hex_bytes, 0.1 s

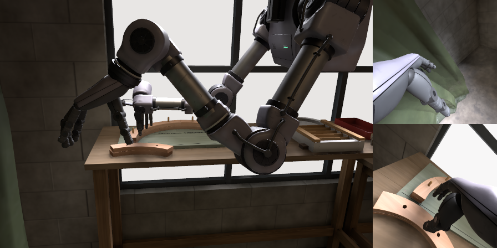R -206 405 1250, -1 100 0, -14 0 99, 70, tips 15 5 124, 24 89 126, 5 89 125, -15 90 122, -37 90 109. L -176 202 562, 0 100 0, 100 0 -2, 96, tips 15 12 123, 26 -105 124, 5 -106 125, -16 -106 122, -40 -102 103. Base. Camera 493, 0 29 96, 100 -1 0

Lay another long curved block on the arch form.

8007F8876800800800467800800800800800800800800800800800800800800800800800800800800800000800800800800800800800800800800800800800800800800800800
